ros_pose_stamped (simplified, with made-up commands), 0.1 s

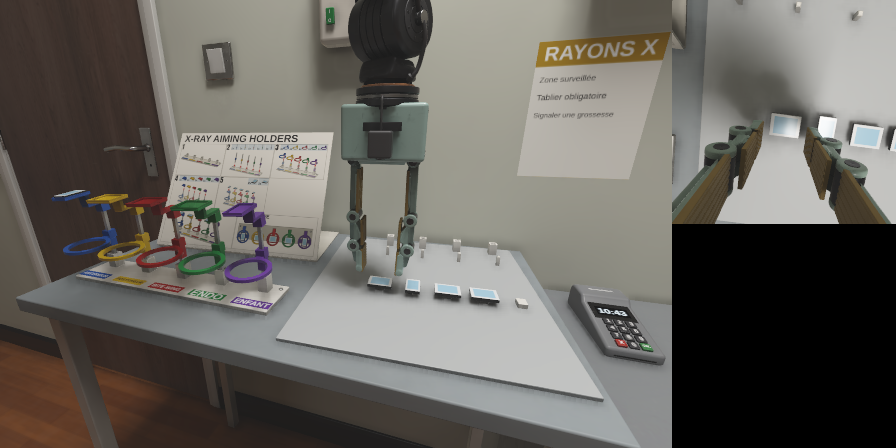R 611 -321 70, 0 1 -100, 4 -100 -1, 52. Camera 135 -400 284, 90 30 -31, 31 -95 -1
pose: {position: {x: 0.6111, y: -0.3209, z: 0.0696}, orientation: {x: -1.000, y: -0.018, z: 0.000, w: 0.003}}
gripper: {position: 0.0519}

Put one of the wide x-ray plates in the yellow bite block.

pose: {position: {x: 0.6114, y: -0.3210, z: 0.0551}, orientation: {x: -1.000, y: -0.019, z: 0.000, w: 0.003}}
